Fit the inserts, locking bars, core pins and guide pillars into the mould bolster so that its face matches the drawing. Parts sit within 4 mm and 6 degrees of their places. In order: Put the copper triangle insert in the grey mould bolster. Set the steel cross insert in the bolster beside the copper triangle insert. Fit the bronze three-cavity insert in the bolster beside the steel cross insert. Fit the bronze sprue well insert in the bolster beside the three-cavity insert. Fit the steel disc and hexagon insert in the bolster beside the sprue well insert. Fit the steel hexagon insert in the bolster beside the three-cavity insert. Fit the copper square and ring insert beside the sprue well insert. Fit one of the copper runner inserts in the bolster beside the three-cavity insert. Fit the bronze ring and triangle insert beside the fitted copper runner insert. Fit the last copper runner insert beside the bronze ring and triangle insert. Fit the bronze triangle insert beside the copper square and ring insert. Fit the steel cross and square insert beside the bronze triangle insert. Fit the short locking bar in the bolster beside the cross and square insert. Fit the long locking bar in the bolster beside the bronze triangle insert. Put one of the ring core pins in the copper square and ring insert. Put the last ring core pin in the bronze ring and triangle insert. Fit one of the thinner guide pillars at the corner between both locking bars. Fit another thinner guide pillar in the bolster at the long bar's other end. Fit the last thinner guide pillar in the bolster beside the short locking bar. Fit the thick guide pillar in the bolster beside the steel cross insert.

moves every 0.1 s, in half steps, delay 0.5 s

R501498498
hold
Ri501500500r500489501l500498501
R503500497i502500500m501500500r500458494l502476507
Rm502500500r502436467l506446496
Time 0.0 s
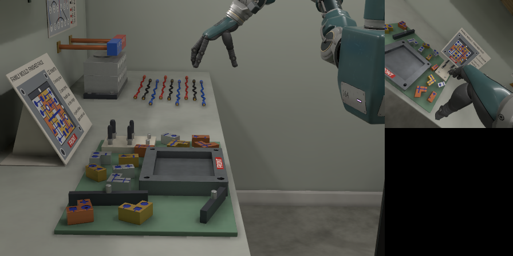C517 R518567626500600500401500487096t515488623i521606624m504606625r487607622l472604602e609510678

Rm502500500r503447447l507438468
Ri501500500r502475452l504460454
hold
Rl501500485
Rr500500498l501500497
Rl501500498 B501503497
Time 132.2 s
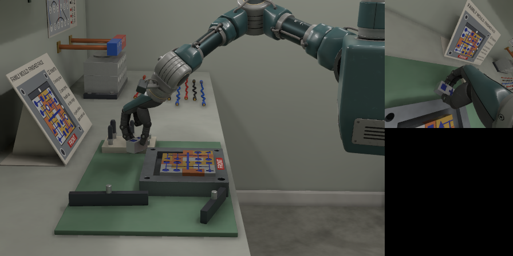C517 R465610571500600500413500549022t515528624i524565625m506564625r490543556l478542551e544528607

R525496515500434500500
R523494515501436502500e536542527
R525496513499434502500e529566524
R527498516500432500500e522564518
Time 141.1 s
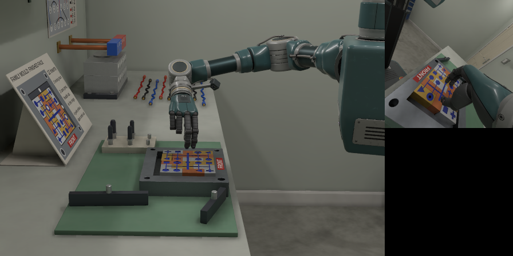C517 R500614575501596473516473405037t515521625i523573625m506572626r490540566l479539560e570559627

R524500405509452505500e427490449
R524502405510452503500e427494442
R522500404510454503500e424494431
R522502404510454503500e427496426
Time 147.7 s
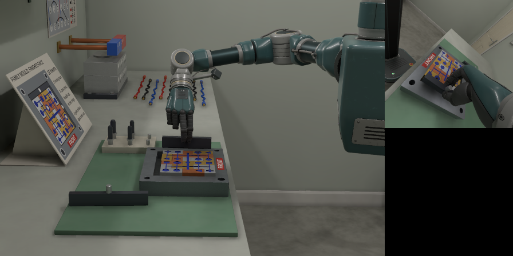C517 R498615592502600495499495400010t516534625i523559625m507558626r490543556l478541551e573554628

R503502490
R502498486
R503496482
R502496484
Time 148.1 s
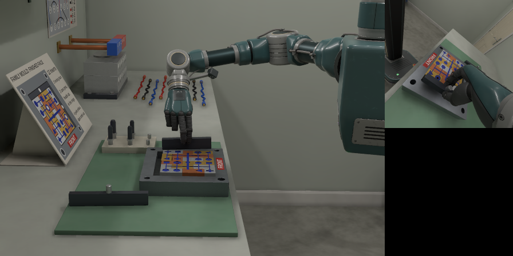C517 R497616592507600497500497400010t516534625i523559625m507558626r490543556l478541551e569554627

R501496490
R502500494
R501502496
R501502496
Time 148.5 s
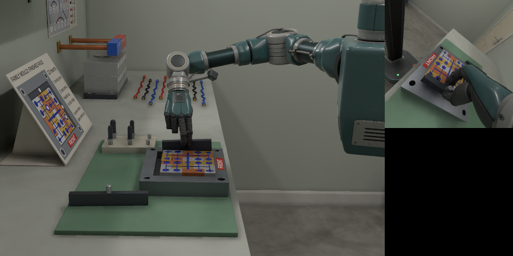C517 R498617590507600497500497400010t516534625i523559625m507558626r490543556l478541551e569553627

R503502497
R507502496
R509502496
R509502498
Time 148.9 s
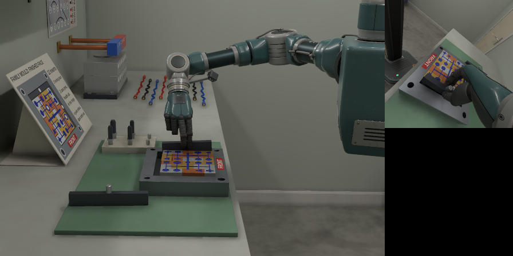C517 R498618589507600497500497400010t516534625i523559625m507558626r490543556l478541551e569554627

R506502500
hold
hold
hold
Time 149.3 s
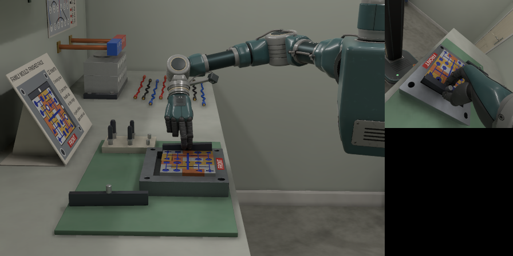C517 R498619589507600497500497400010t516534625i523559625m507558626r490543556l478541551e569554627

hold
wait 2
R501496498
R498496499500500500500
R498496499501500504500
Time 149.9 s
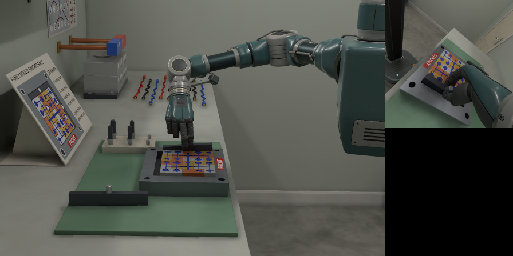C517 R498620589506600497500497400010t515534625i523559625m507558626r490543556l478541551e570554627

R501496498500500506500
R505496497501500511500
R507496498501500511500
R507496498500500508500
hold
R501496496499500502500
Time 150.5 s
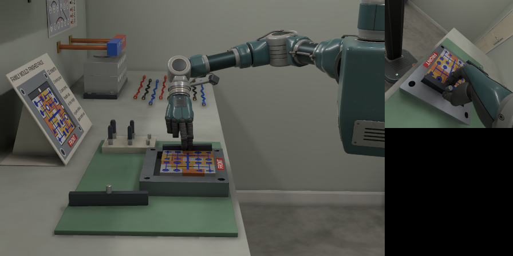C517 R498620589505600497501497400010t516534625i523559625m507558626r490543556l478541551e570555627

R501496496
hold
hold
hold
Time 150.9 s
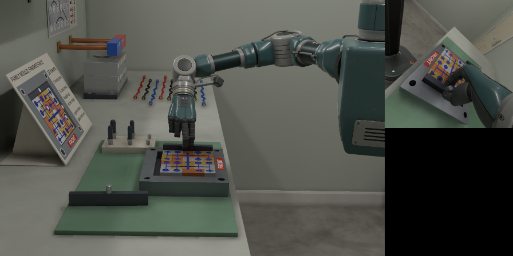C517 R499620589499600497501497400010t516534625i523559625m507558626r490543556l478541551e573555629

R503500497t500515495i499494498m499492497
Rt500501500i500499500m500499500
Rt500499500i500501500m500501500
R501496496t500499500i500502500m500502500
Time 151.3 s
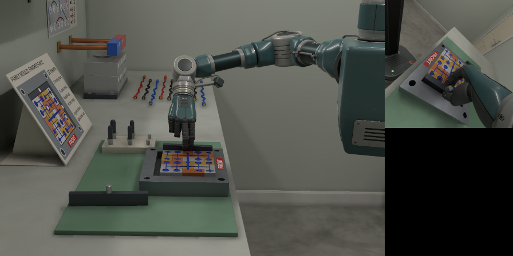C517 R498620589498600496501497400010t516534625i523559625m507558626r490543556l478541551e573555629

R499476496t500499499i500503500m500503500
R495458488t500497500i500504500m500504500
R474458458t500493500i500509500m500509500r500498504l500500502e468480489
R449470422501498498500t500490500i500512500m499512500r500499503l500499503
R431484398i500509500r500498507l501498506
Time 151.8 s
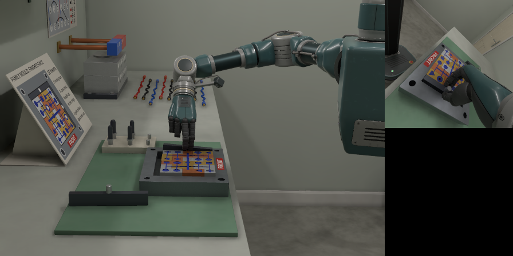C517 R499620589498600496501496400012t515532625i523559625m507558626r490543556l478541551e573555629

R428496391501498498500
R430498393498498499500r500500504l500500503e411502446
R430496393r500500502l500500502e412498436
R428496393499498502500r500500502l500500502e412504428
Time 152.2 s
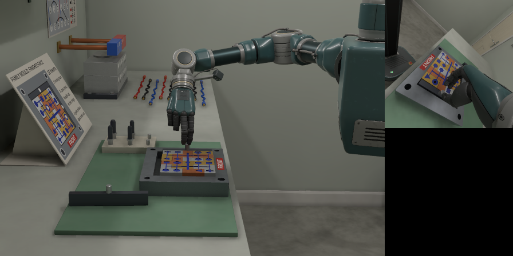C517 R497614586498600496501496400019t515529625i523564625m507563626r490543556l478541551e571553628

R428498391500498500500e413508418
R428500393500498500500r500500502e419508411
R430500393500498500500r500499501l500500501e423510402
R433510398e431518396
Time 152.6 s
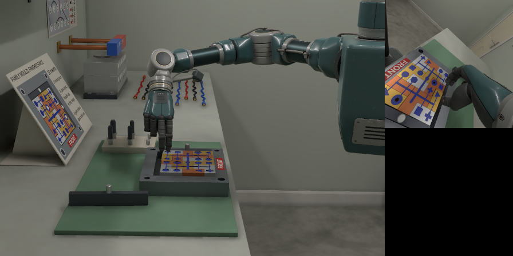C517 R482612565500600496503496400036t515521625i523572625m506573626r490541563l479539557e553552618

R439520406498498501500e442522395
R458534434
R479540465
R495526488
